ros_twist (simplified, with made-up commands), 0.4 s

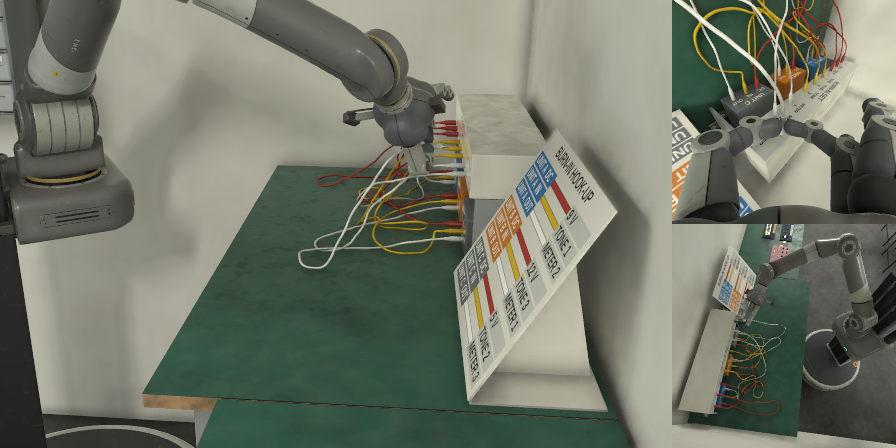R 635 -282 211, 67 43 -60, 35 53 77, 2, tips 0 -15 159, 30 108 170, 0 10 161, -30 96 176. Base. Camera -120 -1391 560, 43 83 -35, 89 -46 0

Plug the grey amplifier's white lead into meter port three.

twist: {linear: {x: 0.032, y: -0.022, z: -0.131}, angular: {x: 0.12, y: -0.08, z: 0.00}}
gripper: {position: 0.000}
thumb: {thumb_x: 0.000, thumb_y: 0.002, thumb_z: 0.000}
index: {index_x: 0.000, index_y: -0.004, index_z: 0.002}
middle: {middle_x: 0.000, middle_y: 0.000, middle_z: 0.000}
ring: {ring_x: 0.000, ring_y: -0.004, ring_z: 0.000}
cmd_vel: {linear: {x: 0.000, y: 0.000}, angular: {z: 0.000}}
